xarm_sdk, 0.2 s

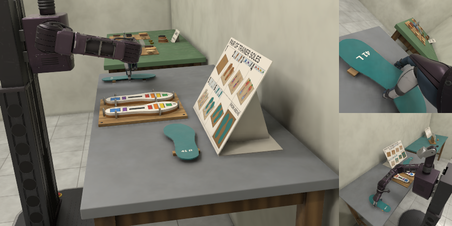R 354 271 16, 0 0 -100, -2 100 0, 70, tips 13 -1 104, 20 84 106, 5 79 105, -9 34 55, -18 33 50. Base. Camera 342 -1641 502, 10 93 -34, 99 -13 -5
arm.set_servo_cartesian([353.7, 271.5, 16.2, 179.9, -0.1, -179.1])
arm.set_gripper_position(738)
arm.move_thumb(12.8, -1.0, 104.4)
arm.move_index(19.7, 83.9, 106.0)
arm.move_middle(5.3, 79.2, 105.4)
arm.move_ring(-8.6, 33.8, 55.5)
arm.move_little(-17.8, 33.0, 49.7)
base.move(0.0, 0.0, 0.0)

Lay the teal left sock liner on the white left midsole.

arm.set_gripper_position(541)
arm.move_thumb(12.8, 13.0, 105.4)
arm.move_index(19.8, 79.9, 107.0)
arm.move_middle(5.3, 72.2, 105.4)
arm.move_ring(-8.6, 33.8, 52.6)
arm.move_little(-17.8, 33.0, 47.7)
